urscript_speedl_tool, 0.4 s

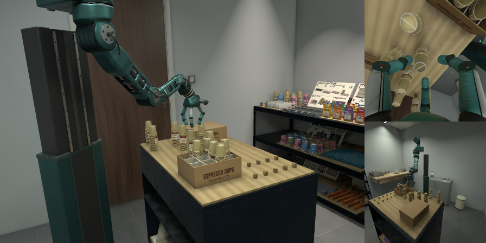R 40 319 1377, 0 100 0, -92 0 -39, 62, tips 0 -39 152, 34 20 152, -34 20 152. Base. Camera 534, -1 22 98, 100 5 0

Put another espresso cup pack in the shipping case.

speedl(in_tool([-0.059, -0.002, 0.023, 0.00, 0.00, -0.04]), a=5)
rq_move(147)
set_thumb([0.000, 0.000, 0.000])
set_index([0.000, 0.000, 0.000])
set_middle([0.000, 0.000, 0.000])
set_base([0.000, 0.000, 0.000])
